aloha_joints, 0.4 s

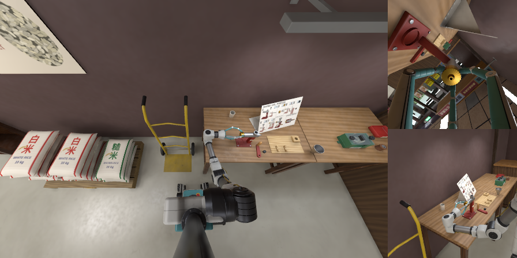R joints 20 -1 -9 60 -86 -100 89, 526 -436 165, -3 -100 0, 19 -1 98, 42, tips 0 -28 198, 18 16 198, -26 17 199. Torso joints 458. Base. Camera 45 -9 1165, 48 -2 -88, -4 -100 0
[0.348, -0.014, -0.156, 1.053, -1.502, -1.747, 1.562, 0.24, 0.000, -0.028, 0.198, 0.018, 0.016, 0.198, -0.026, 0.017, 0.199, 0.458, 0.000, 0.000, 0.000]

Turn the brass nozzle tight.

[0.352, -0.014, -0.155, 1.046, -1.500, -1.746, 1.564, 0.16, 0.000, 0.000, 0.190, 0.001, 0.004, 0.192, 0.003, -0.024, 0.181, 0.458, 0.000, 0.000, 0.000]
